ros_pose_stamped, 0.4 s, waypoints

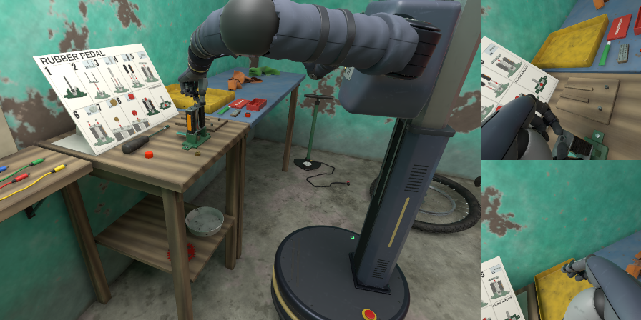R 511 -286 1089, 65 50 -57, 64 -76 7, 96, tips 15 -12 123, 21 106 124, 4 106 125, -13 107 122, -28 104 102. L 568 43 917, 0 0 -100, -63 77 0, 5, tips 17 -31 107, 18 -58 108, 7 -45 63, -10 -42 56, -22 -42 51. Base. Camera 271 870 1190, 16 -86 -48, -98 -20 3
right_pose: {position: {x: 0.5114, y: -0.2863, z: 1.0893}, orientation: {x: -0.827, y: -0.319, z: -0.445, w: 0.129}}
right_gripper: {position: 0.0960}
right_thumb: {thumb_x: 0.0149, thumb_y: -0.0120, thumb_z: 0.1231}
right_index: {index_x: 0.0211, index_y: 0.1057, index_z: 0.1242}
right_middle: {middle_x: 0.0039, middle_y: 0.1063, middle_z: 0.1253}
right_ring: {ring_x: -0.0125, ring_y: 0.1067, ring_z: 0.1216}
right_little: {little_x: -0.0282, little_y: 0.1044, little_z: 0.1022}
left_pose: {position: {x: 0.5677, y: 0.0433, z: 0.9172}, orientation: {x: 0.337, y: -0.942, z: 0.000, w: 0.001}}
left_gripper: {position: 0.0051}
left_thumb: {thumb_x: 0.0173, thumb_y: -0.0314, thumb_z: 0.1068}
left_index: {index_x: 0.0183, index_y: -0.0579, index_z: 0.1079}
left_middle: {middle_x: 0.0067, middle_y: -0.0450, middle_z: 0.0629}
left_ring: {ring_x: -0.0104, ring_y: -0.0423, ring_z: 0.0558}
left_little: {little_x: -0.0220, little_y: -0.0418, little_z: 0.0505}
base: {forward: 0.0000, left: 0.0000, turn_left: 0.000}

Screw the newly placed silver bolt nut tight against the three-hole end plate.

right_pose: {position: {x: 0.5116, y: -0.2862, z: 1.0891}, orientation: {x: -0.827, y: -0.319, z: -0.445, w: 0.129}}
left_pose: {position: {x: 0.5667, y: 0.0456, z: 0.9175}, orientation: {x: 0.615, y: -0.788, z: -0.001, w: 0.002}}
left_gripper: {position: 0.0048}
left_thumb: {thumb_x: 0.0173, thumb_y: -0.0324, thumb_z: 0.1068}
left_index: {index_x: 0.0173, index_y: -0.0608, index_z: 0.1079}
left_middle: {middle_x: 0.0067, middle_y: -0.0426, middle_z: 0.0710}
left_ring: {ring_x: -0.0104, ring_y: -0.0403, ring_z: 0.0618}
left_little: {little_x: -0.0221, little_y: -0.0405, little_z: 0.0548}
base: {forward: 0.0002, left: 0.0000, turn_left: 0.000}
